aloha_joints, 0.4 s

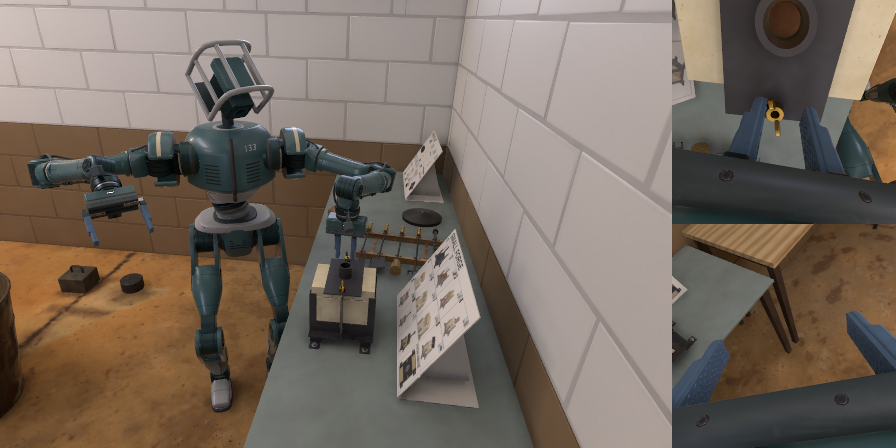R joints 78 83 -62 129 -109 52 32, 485 -273 349, 79 30 -54, 36 -93 0, 110. L joints 73 56 -64 102 -96 104 16, 456 291 203, -2 -1 -100, -46 -89 2, 32. Torso joints 356. Base. Camera 1485 -29 826, -86 24 -44, 26 97 2
[1.278, 0.980, -1.122, 1.776, -1.670, 1.812, 0.277, 0.29, 1.359, 1.442, -1.080, 2.246, -1.897, 0.912, 0.566, 1.00, 0.356, 0.000, 0.000, 0.000]

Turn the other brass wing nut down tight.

[1.281, 0.935, -1.126, 1.803, -1.677, 1.814, 0.344, 0.29, 1.359, 1.445, -1.080, 2.247, -1.895, 0.910, 0.565, 1.00, 0.356, 0.000, 0.000, 0.000]
